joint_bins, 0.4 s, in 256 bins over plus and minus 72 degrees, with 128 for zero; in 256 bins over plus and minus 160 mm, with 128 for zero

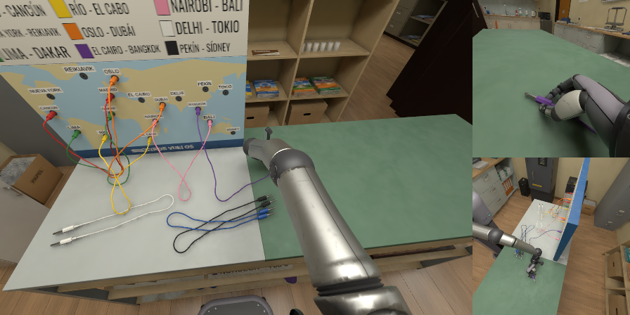R joints 93 -2 9 44 114 77 9, 609 -275 10, 48 -51 -72, -73 -68 0, 4, tips 14 27 103, 13 51 104, 6 37 56, -8 34 50. Torso joints 788. Base. Head -6 49. Camera 129 -9 608, 66 -7 -75, -10 -99 0

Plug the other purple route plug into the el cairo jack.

135 128 128 136 128 128 129 0 128 128 128 128 128 128 128 128 128 128 129 127 128 128 128 128 128 128
